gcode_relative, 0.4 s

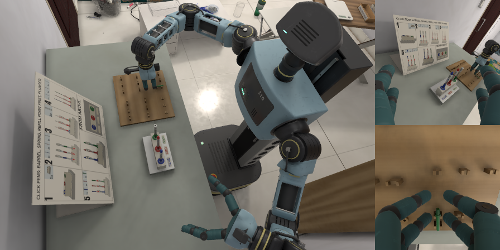R 459 -256 45, -7 0 -100, -1 -100 0, 15, tips 18 -16 131, 19 16 131, -19 16 131, -19 -16 131. L 434 321 307, 61 -73 -30, -66 -68 32, 112, tips 19 66 131, 19 -66 131, -19 -66 131, -19 66 131. Base. Camera 556 362 875, -23 -41 -88, -96 27 12

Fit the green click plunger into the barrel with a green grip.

T1 G91 G1 X0.0 Y-0.2 Z-11.3
